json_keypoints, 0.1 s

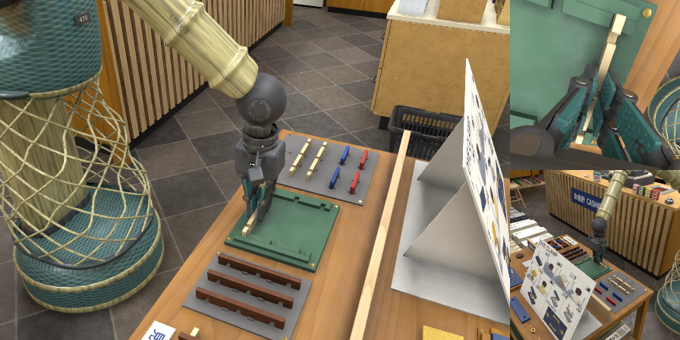R 846 -332 28, 1 0 -100, -100 2 -1, 7. Camera 1062 -937 575, -29 76 -58, 93 36 2
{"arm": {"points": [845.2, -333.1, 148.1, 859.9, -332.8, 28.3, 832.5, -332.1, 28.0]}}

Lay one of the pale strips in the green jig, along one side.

{"arm": {"points": [845.0, -332.2, 146.7, 864.9, -332.3, 26.9, 827.3, -331.4, 26.5]}}
